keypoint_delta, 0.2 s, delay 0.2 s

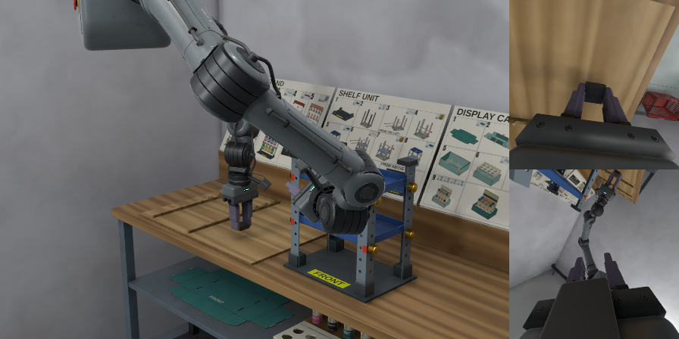R 90 414 1313, -30 0 96, -70 68 -22, 38. L -46 702 1821, 1 100 -1, -73 0 -68, 34. Base. Camera 754, 0 28 96, 100 1 0

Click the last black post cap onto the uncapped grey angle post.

R500500500 L551427534531495484480499438 B500500500
